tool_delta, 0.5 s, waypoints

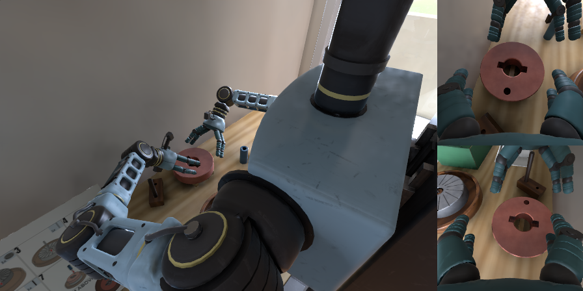R -75 614 654, -42 65 -64, -84 0 55, 112, tips 19 -73 127, 19 72 128, -19 72 128, -19 -72 128. L -162 620 597, 40 71 58, 83 0 -56, 112, tips 19 73 127, 19 -74 127, -19 -74 127, -19 74 127. Base. Camera 737, -2 68 73, 100 3 0

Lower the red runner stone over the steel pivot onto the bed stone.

R480538489494497505500t500497498i500503498m500503498r500497498 L500500500t500501500i500500500m500499500r500500500 B500500500
